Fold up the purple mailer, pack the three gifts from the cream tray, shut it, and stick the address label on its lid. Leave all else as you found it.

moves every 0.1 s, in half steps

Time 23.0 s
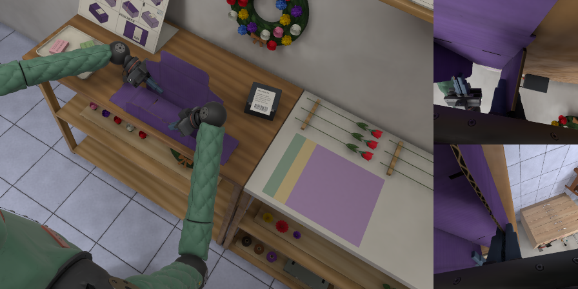C559 R487781434436573524450484415003e508794307 L477783476579539453551500586003e331738429

hold
R501508502498500500510
R504510507499500498519 L503498497
R507510514502500492500
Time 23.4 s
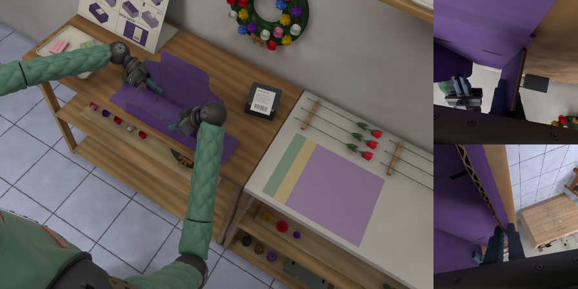C559 R487782435436573523450483415020e508793308 L477783476579539454550500586003e332739429

R508504516505500487508
R512502519509500482500 L499494496500502500500
R513504522512500478500
R513508522512500476500 L499496494
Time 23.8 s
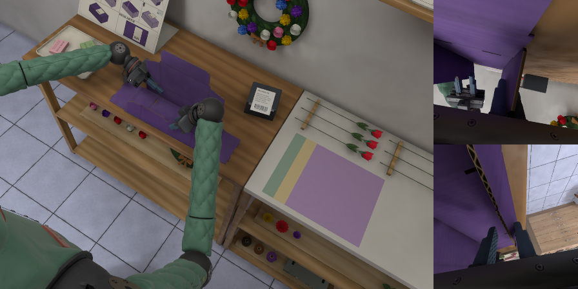C559 R489783439445579527449493414028e512792309 L477783476580539454550500587003e331738429

R512510517512500476500
R509508513510500484500
R505496503506500493503
R512458493
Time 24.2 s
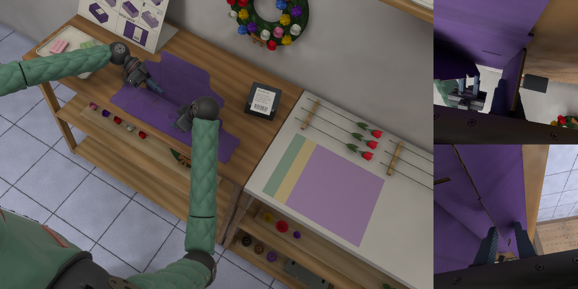C559 R491785442454583531449504414028e515791309 L477784476580539454550500587003e331739429

R525422483
R546426464500500502500
R563454445497500505500e555486479
R578476443500500510500e570488460
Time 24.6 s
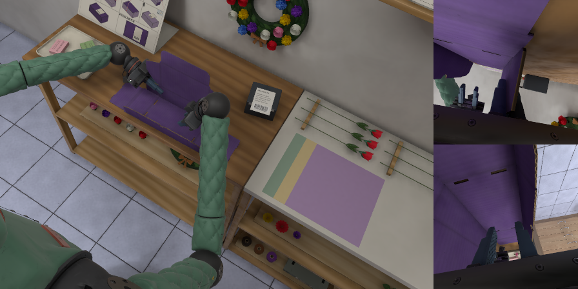C559 R499772435453583530449502414031e522788308 L477784476579539453551500586003e332738429

R583488455503500513497e584480453
R593502475506500518500e568482459
R597510497511500521495e537488476
R594516511513500524500
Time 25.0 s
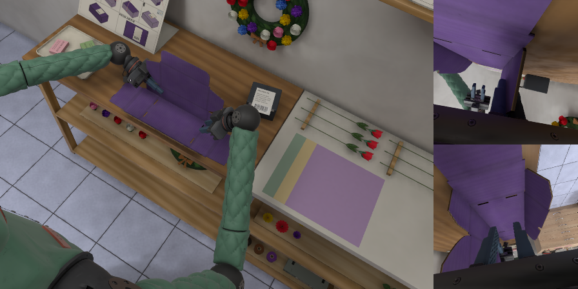C559 R519772430443575534449500414026e535786298 L477783476579539453551500586003e331738429

R587518522513500522500
R572528541511500515500
R550540558506500510500
R512542552
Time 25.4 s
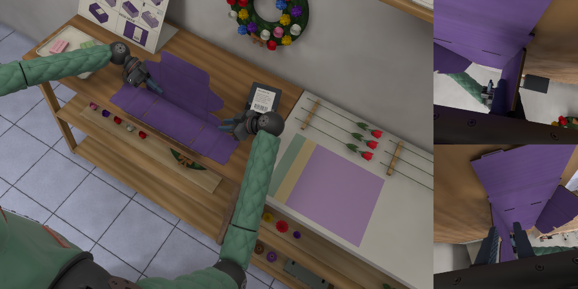C559 R534779438434564539449500414026e536784302 L477784476579539453551500586003e331738429

R479538534
R462534511
R460524494499502496507
R461514474498502493500
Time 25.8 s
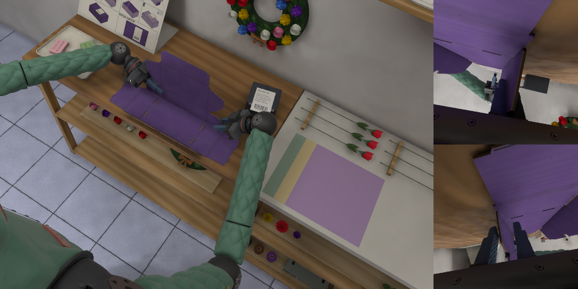C559 R528787443435565539449500414026e532785303 L477784476579539453551500586003e331738429

R461502459496500491512
R455500458497500489500
R448500469497500487504
R444500484502500484500
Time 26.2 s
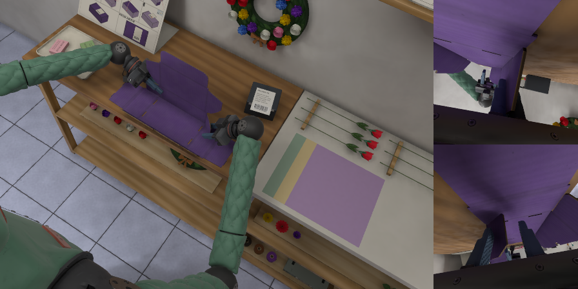C559 R519788435441571538448502415043e530789297 L477784476578539452552500585003e332738429

R441502498505498481511
R443502515508500477500
R448504528510502478523
R461506540510502476500
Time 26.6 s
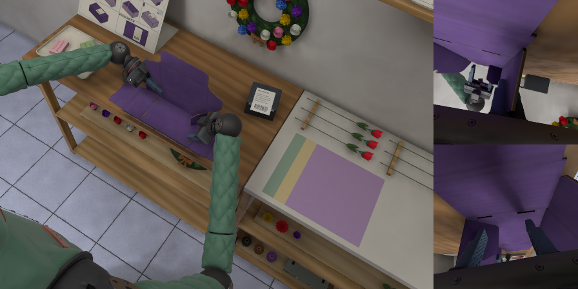C559 R507789438453578541449514415075e526790297 L476784476579539453551500586003e332738429

R474506545510502476500
R488502530508500485500
R498500510503500495500
hold
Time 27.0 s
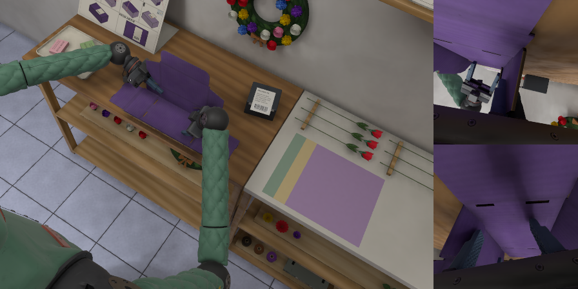C559 R503790445462581546450524417076e525790301 L477784476579539453551500586003e332738429

hold
R502470466500500502480
R506442435496500501500
R522422435490500500500
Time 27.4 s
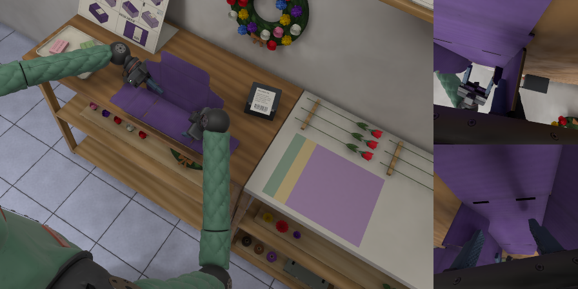C559 R504785438462581545450523416064e526790298 L477784476579539453551500586003e331739429

R535414451486502499500
R534422453489502495500
R520448443494502492500e537486491
R502482426503502486500
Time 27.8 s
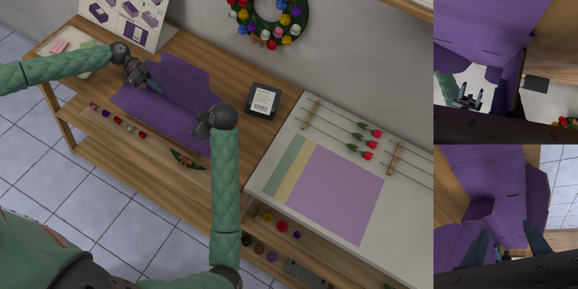C559 R510770428466585539449519416057e534787297 L477784476579539453551501586003e332739429

R484514414513504481500
R474528405518504476500
R472530405520502476500
R474532407520502476500
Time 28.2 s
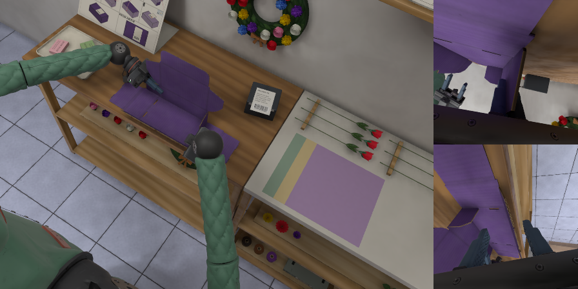C559 R505775409481584550452537420057e535792274 L477783476579539453551500586003e331739429

R476538420518504478500e492510389
R484560457510504484500e487508427
R491582496500504490500e479510468
R508568527e486508507
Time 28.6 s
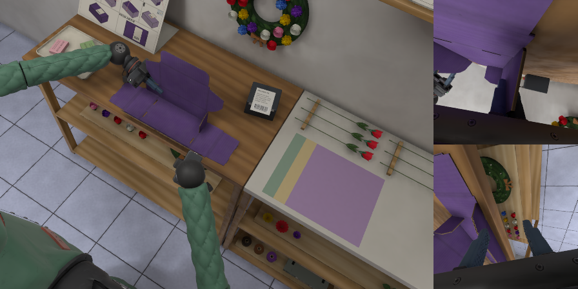C559 R501787399493582557455549425057e531794256 L477783476579539453551500586003e332739429

R521540540e497500528
R528506546499502498500e506496549
R527482548497504495503
R512472550496504493500
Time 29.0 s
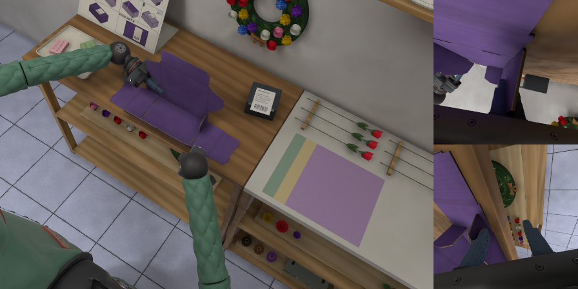C559 R506791409496583555455548425059e532794264 L477784476579539453551500586003e332739429

R493472552496504491500
R475478551496504491500
R460484546496504493484e476500579
R450492537496506493500e471502569
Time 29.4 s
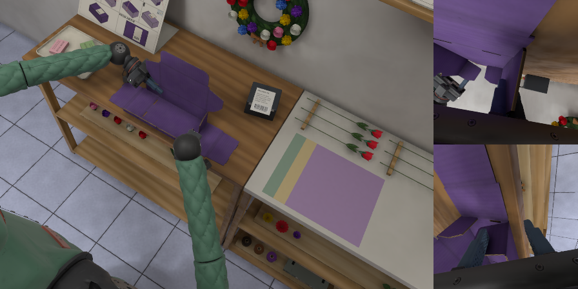C559 R502788420503585552455548424059e529794280 L477784476579539453551500586003e332739429

R446496528496506491466e466504562
R453500517498504493500e471504544
R465502510497502495500
R481500502
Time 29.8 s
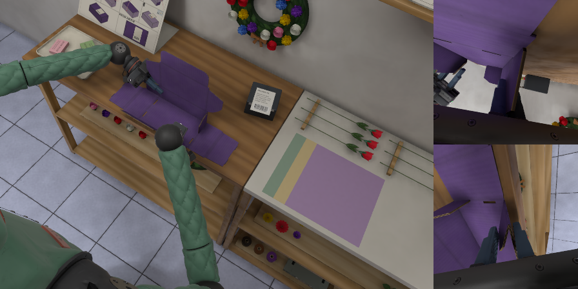C559 R492788425509586550455548425026e523794289 L477784476579539453551500586003e332739430

hold
hold
R502496499502500500490
R500496498500500500490
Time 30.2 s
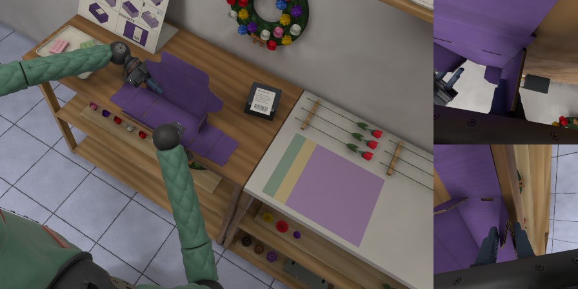C559 R491788425509586550455549425026e522795289 L477784476579539453551500586003e332739429

R500498498500500500490
R500498498500500500492
R500498498500500500492
R500496498500500500494
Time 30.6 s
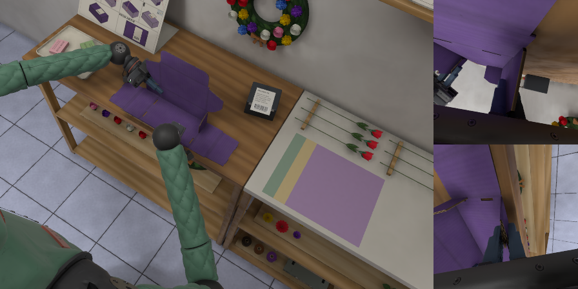C559 R491788425510586550455549425010e522795289 L477784476579539453551500586003e332739429

R501498496500500500495
R501498496500500500495
R500498498500500500495
hold
hold
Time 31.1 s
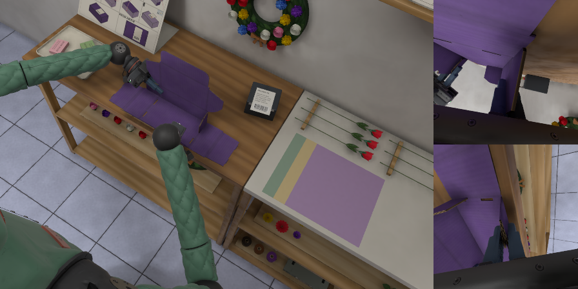C559 R492788425510586550455549425009e522795289 L477784476579539453551500586003e332739429

R499496498500498500513
hold
hold
R501498496
R503490495500500500514
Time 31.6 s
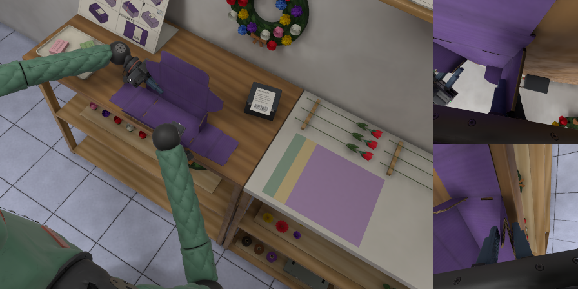C559 R491788425509586550455549425023e522795289 L477784476579539453551500586003e332739429

R505474495
R503452486500500500504
R499430471e512490519
R503436470499492487500e530482520
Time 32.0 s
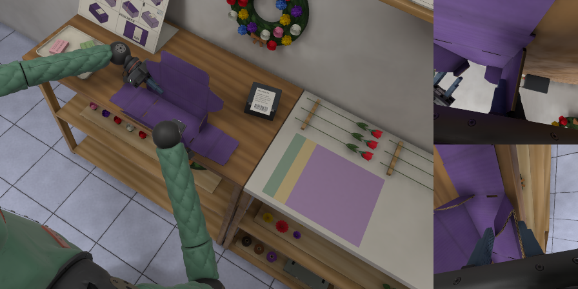C559 R492779422509586550455549425041e523794291 L477784476579539453551501586003e332739429

R512460484500482467500e556468524
R519482498500474451497
R522490503499470446500
R519488505499470444500
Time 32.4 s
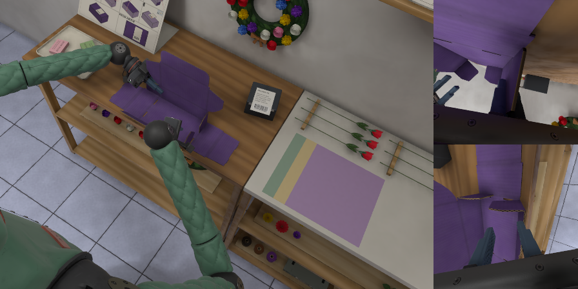C559 R495774421527581553485557419038e536786295 L477784476579539453551501586003e332739429

R519486505499470444500e570448524
R517484504499470444500e570446524
R518484502499470446500e564450518
R517484504499470446496e558450516
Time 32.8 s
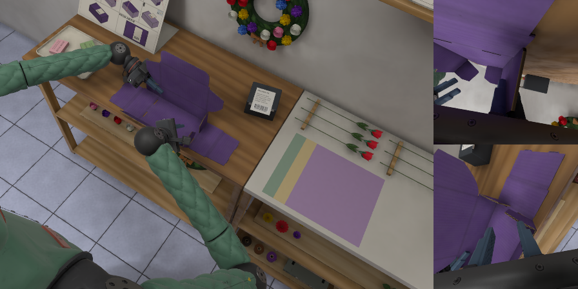C559 R499771422545566560528554421038e551775298 L477784476579539453551500586003e332739429

R517484506499470446500e554450513
R515484506499470446495e553450511
R514484503499470444500e551448509
R513482505499470446500e550448506
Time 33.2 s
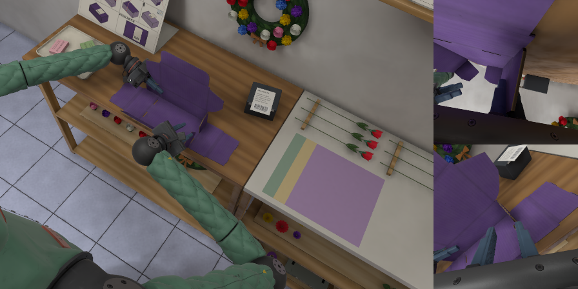C559 R502768424554546571563534430033e563765300 L477784476579539453551500586003e332739429

R513484505499470446500e549448504
R511490505500472449500e545452503
R509502504501476455500e535460498
R507530506500482467497e518480494
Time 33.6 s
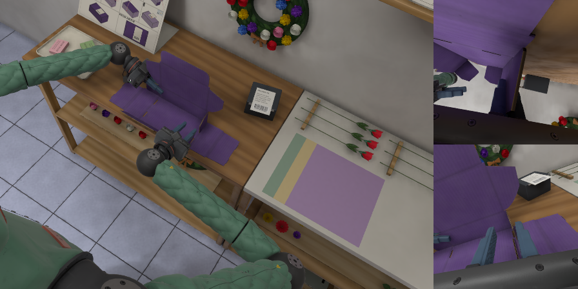C559 R504767425552526582584506445033e572755300 L477784476579539453551500586003e332739429

R507568506e498506491
R511574513
R518542527
R520514534495500505500
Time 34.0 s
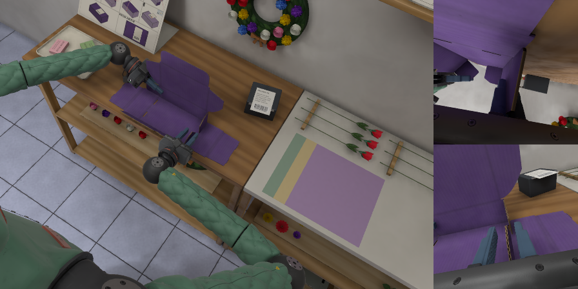C559 R507779429550522584586500449030e572756298 L477784476579539453551500586003e331739429

R520506534485500509500e502486523
R518504527483498510495e506480526
R517504525483500510500
R516506520485500509500
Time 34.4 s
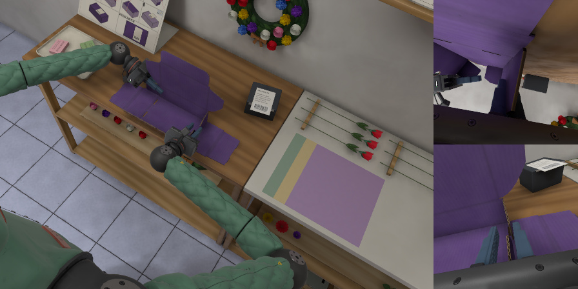C559 R511781436548535581586500449025e573753302 L477783476579539453551500586003e331739429

R514506520488500507500
R514504518490500506496
R513504515490500506500
R510504511
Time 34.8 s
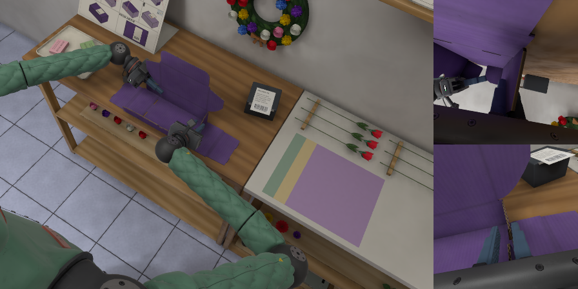C559 R513782440546545577586500449021e573751305 L477784476579539453551500586003e331739429

R507500504498500501500
R502500499500500500480
hold
hold
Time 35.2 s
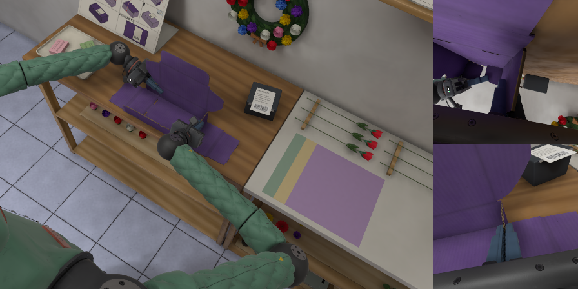C559 R514782441545546576586500449003e573751305 L477784476579539453551500586003e331739429

hold
hold
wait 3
L503496495500500500521
hold
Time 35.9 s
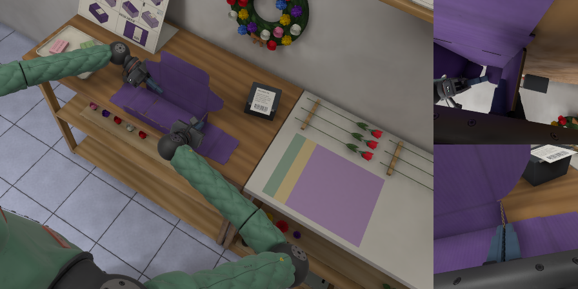C559 R514782441545546577586500449002e573751305 L477784476579539453551500586004e331739429

hold
hold
hold
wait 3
L485490509
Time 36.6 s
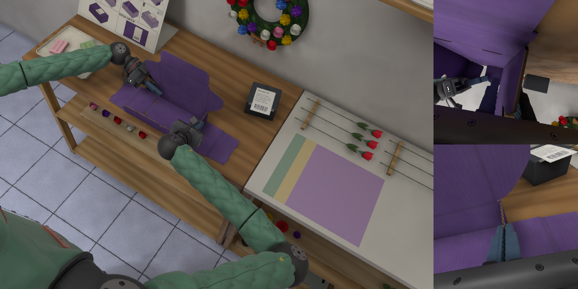C559 R514782441545547576586500449002e573751305 L477783476579539453551500586024e331739429

L465476526
L447470538503500503500
L445476538504500507500e488468514
L451494533512500519500e495460519
